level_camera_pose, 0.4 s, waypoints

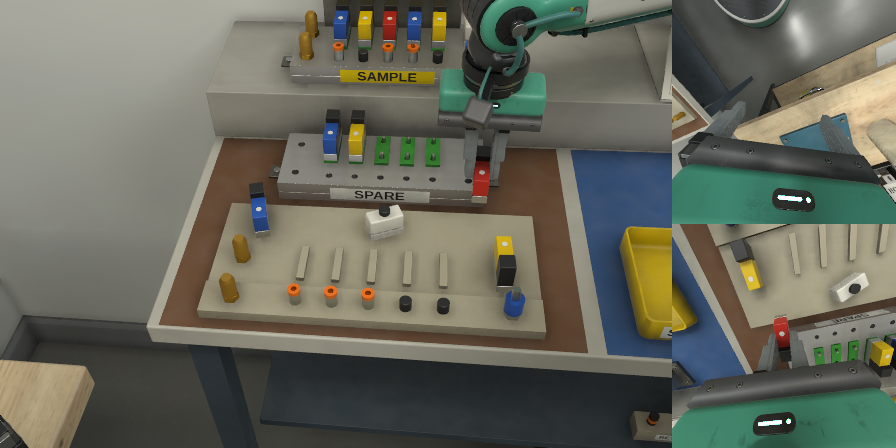R 147 562 632, 0 100 -1, -99 0 16, 17. L -243 416 134, 0 100 0, -66 0 -75, 110. Base. Camera 636, -4 72 70, 100 5 0
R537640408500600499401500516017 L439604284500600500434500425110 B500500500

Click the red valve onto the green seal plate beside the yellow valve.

R519640424500600500401500513000
